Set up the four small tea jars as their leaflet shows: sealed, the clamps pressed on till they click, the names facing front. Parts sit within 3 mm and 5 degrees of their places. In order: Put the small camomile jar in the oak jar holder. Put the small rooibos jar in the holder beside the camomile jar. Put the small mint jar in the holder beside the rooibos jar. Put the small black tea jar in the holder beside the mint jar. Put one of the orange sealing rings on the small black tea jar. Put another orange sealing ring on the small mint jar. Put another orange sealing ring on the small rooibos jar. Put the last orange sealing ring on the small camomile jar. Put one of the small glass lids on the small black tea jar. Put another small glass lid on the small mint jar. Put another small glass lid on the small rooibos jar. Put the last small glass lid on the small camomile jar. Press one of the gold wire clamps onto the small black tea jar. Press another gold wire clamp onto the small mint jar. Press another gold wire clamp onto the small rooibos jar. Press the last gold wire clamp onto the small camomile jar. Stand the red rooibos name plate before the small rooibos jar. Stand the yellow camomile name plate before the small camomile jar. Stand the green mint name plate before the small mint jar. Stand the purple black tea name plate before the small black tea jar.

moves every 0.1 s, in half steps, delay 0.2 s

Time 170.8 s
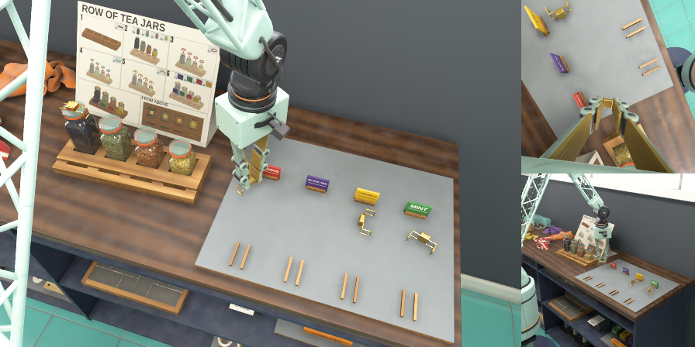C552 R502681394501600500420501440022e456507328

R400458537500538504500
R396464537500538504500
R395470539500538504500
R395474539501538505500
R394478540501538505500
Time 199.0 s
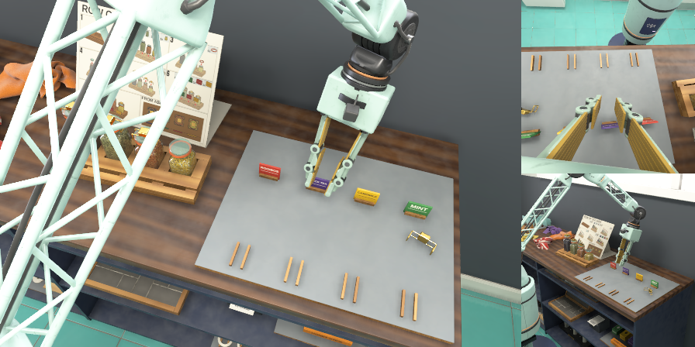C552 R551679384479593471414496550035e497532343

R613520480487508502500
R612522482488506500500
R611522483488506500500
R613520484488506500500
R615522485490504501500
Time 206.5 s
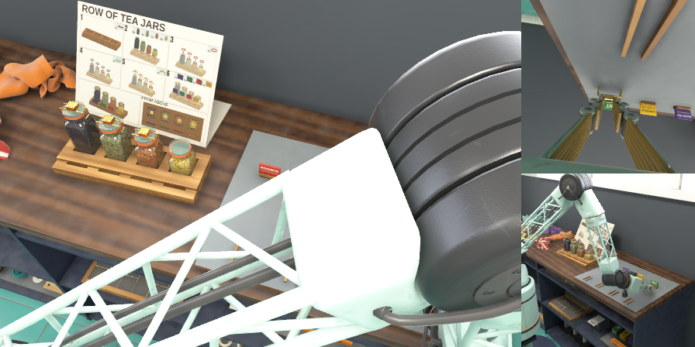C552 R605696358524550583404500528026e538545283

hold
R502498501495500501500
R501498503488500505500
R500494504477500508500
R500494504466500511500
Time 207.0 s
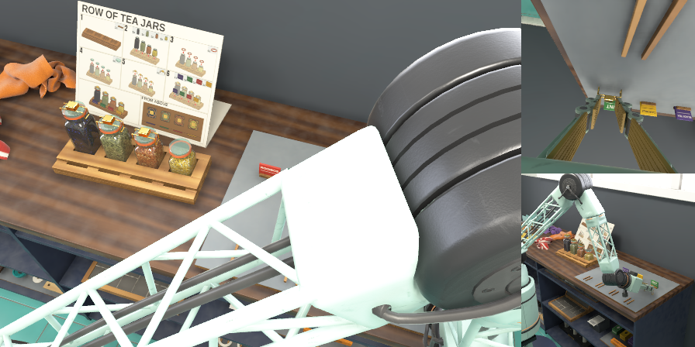C552 R605697358523555580404499528036e536544284

R500492504459500511500
R501494505459500511500
R501496505460500509500
R504498505463500509500
R503498506465502508500
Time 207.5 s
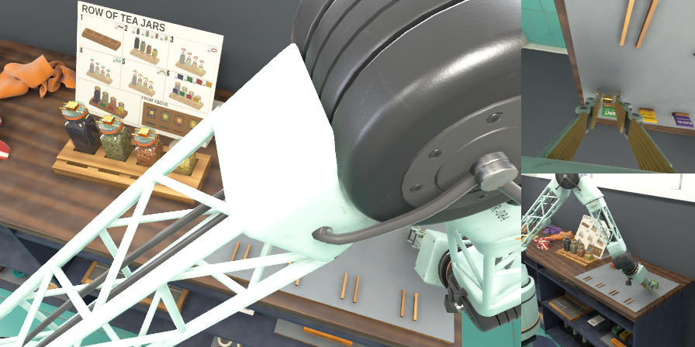C552 R605695359517577561404499528036e524533293

R504500505468502507500
R501500505470500508500
R501502505470500508500
R500504507469500510500
R500504507467500509500
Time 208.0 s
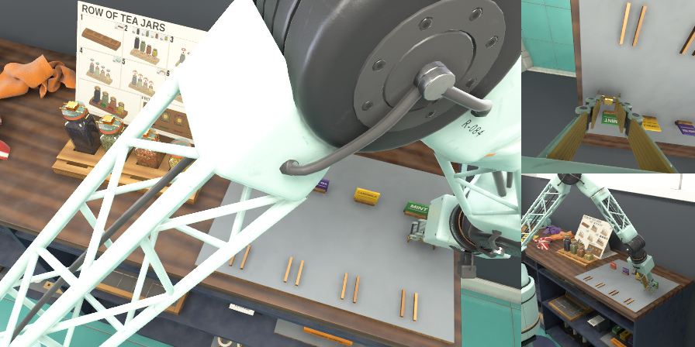C552 R606695361511592538404499528036e519532303

R501506505467500509500
R500506507464500510500
R500508507462500510500
R501510505468500507500
R499506502476500505500
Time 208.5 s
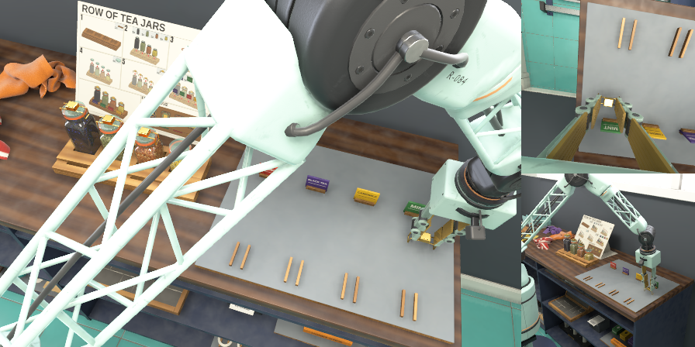C552 R606696363502599511404499528036e521537316

R498504499
R499502502495500501477
hold
hold
hold
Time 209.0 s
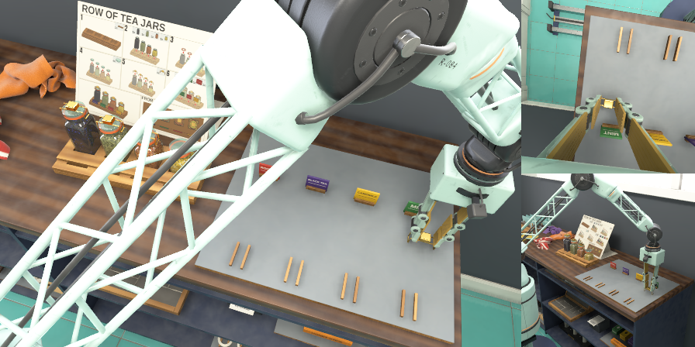C552 R606697363500600500404500528035e522540322

hold
hold
hold
hold
R500488500
R495476501
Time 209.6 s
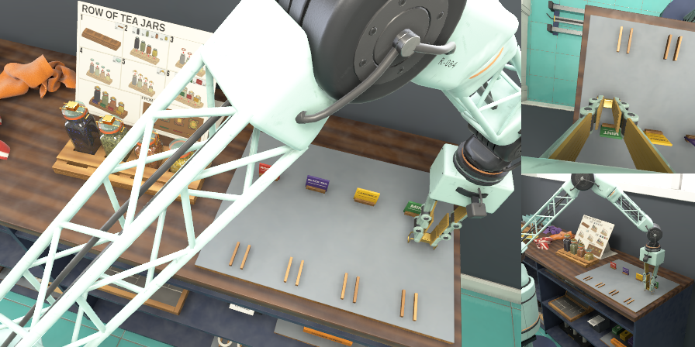C552 R606697363500600500404500528022e522540322

R477458508
R456450516
R426450524
R405460533
R393472538
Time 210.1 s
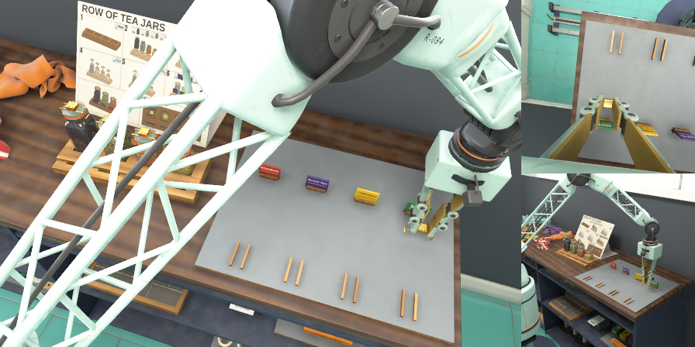C552 R598687366501600500404501528022e513532321

R390478538
R388480537500498504500
R390478538
R390480538
R392482539
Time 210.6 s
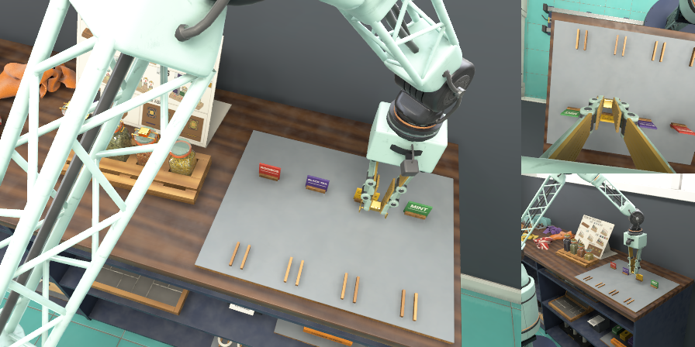C552 R569680376502600500404502527022e493520324

R390480538500498504500
R390478538
R390480538
R390480538501498505500
R390482538
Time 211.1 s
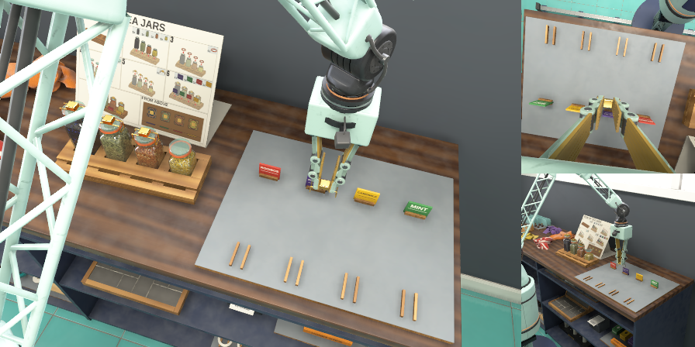C552 R541675385502600499404502527022e475512325

R390480538
R389480540
R392480539
R389480540501498505500
R389480540
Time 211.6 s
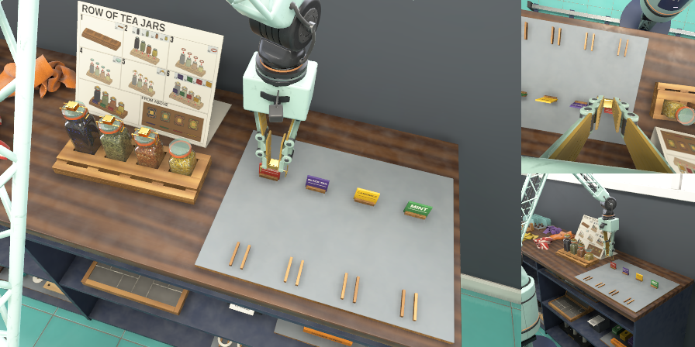C552 R513670395502600499403502526022e458506325

R389480540
R389480540500498504500
R389482540
R389484540
R395490539
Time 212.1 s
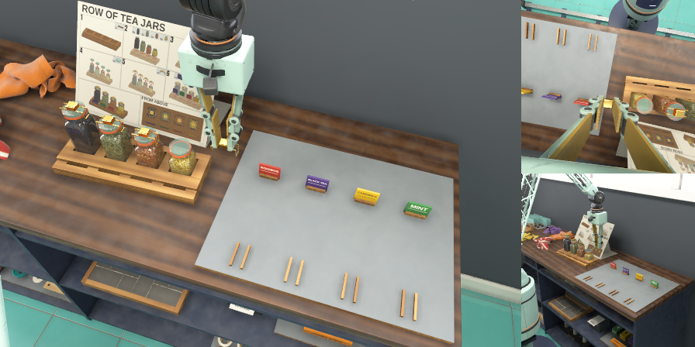C552 R484665405502600499403503524022e444503325

R404502535
R427520527
R455534518
R481536510
R494528503
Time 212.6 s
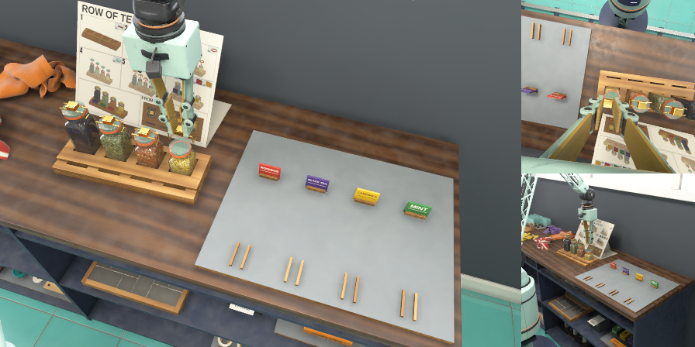C552 R462668413501600499403502524022e436504329

R500516500
hold
hold
hold
R500506500
R500514500
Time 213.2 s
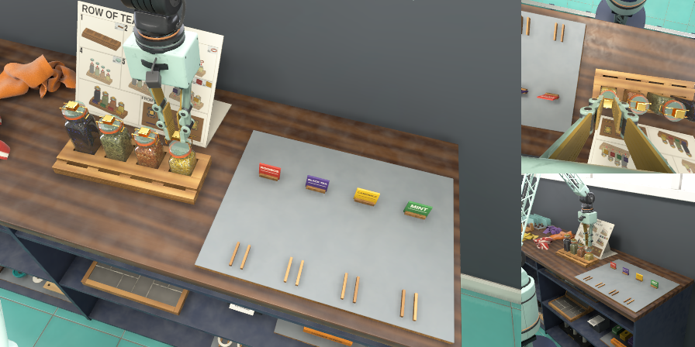C552 R462671413500600500403500524022e437505331

R500520500
R500518500
R500518500
R500520500
R500518500
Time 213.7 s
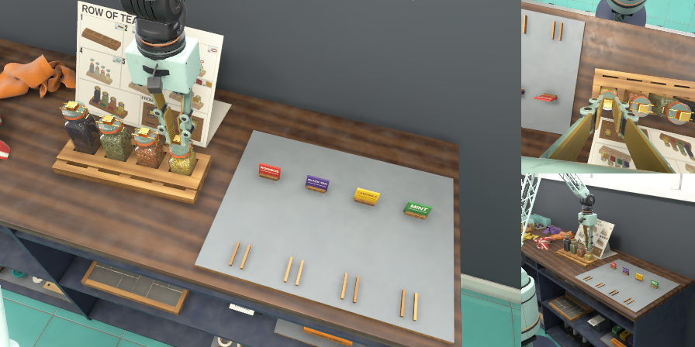C552 R462675413500600500403500524022e438506334

R500514500
R500508500
hold
hold
hold
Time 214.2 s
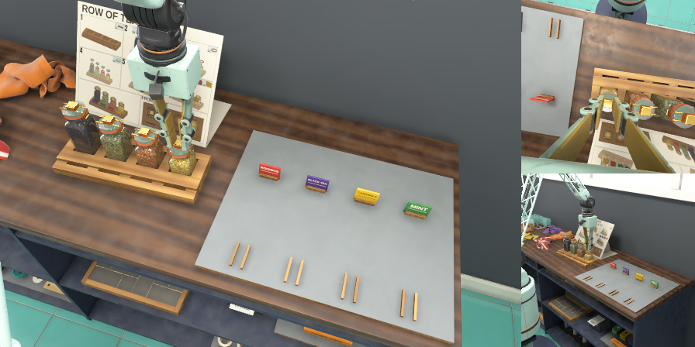C552 R462678413500600500403500524022e438507336

hold
R498510499
R498520499
R498528499
R500534500500500500500
R499534497
R499530497
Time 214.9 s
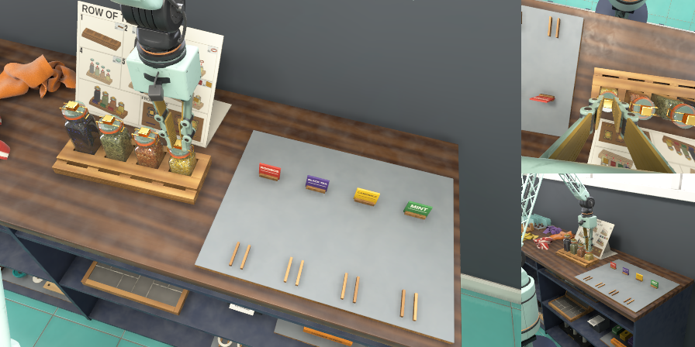C552 R462678413500600500403500524023e438507337

R498520499
R498508499
R498496499
R499486497
R501482498
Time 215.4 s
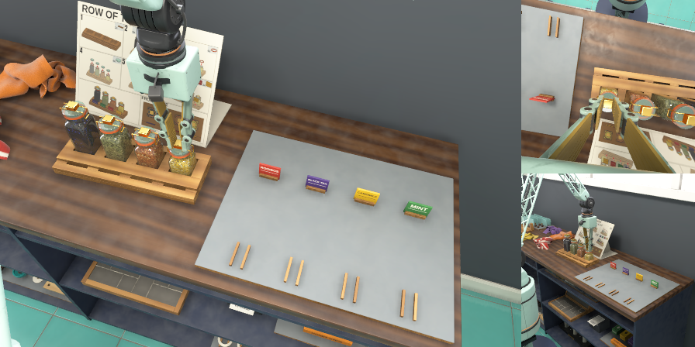C552 R462678413500600500403500524022e438507336

R500486500
R500494500
hold
hold
hold
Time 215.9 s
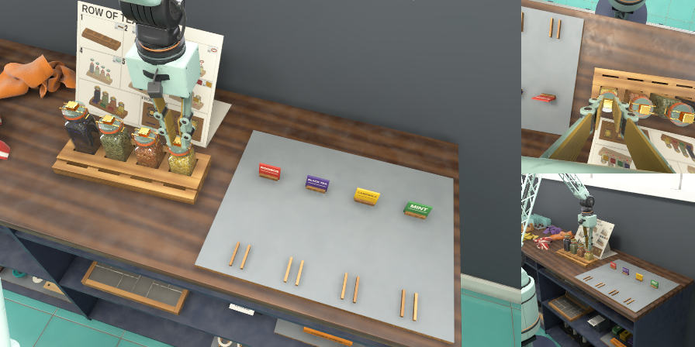C552 R462676413500600500403500524022e438506335

hold
R500504500
R500510500
R498512499
R498508499
hold
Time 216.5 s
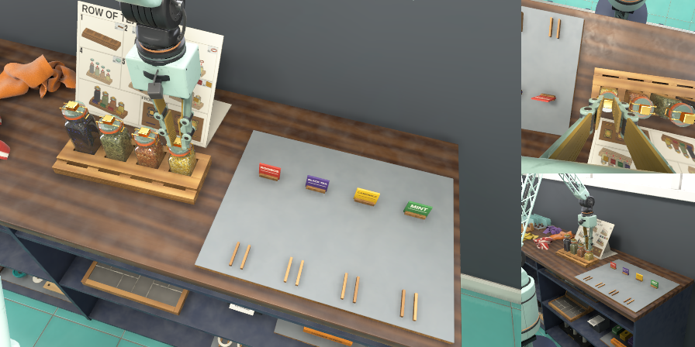C552 R462678413500600500403500524022e438507336

R501500498499500502513
hold
hold
hold
hold
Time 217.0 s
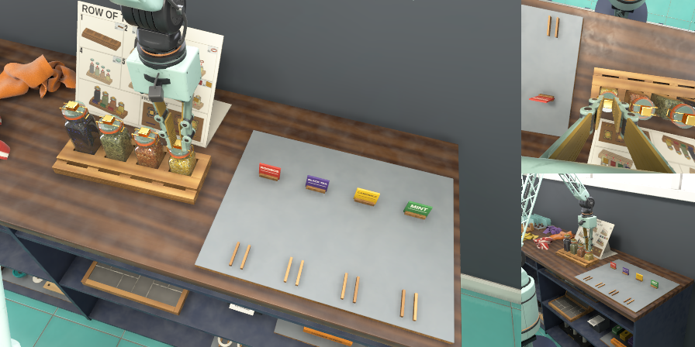C552 R462678413500600501403500524029e438507336

hold
hold
hold
R500490500
R502478501
R507464500500498500500
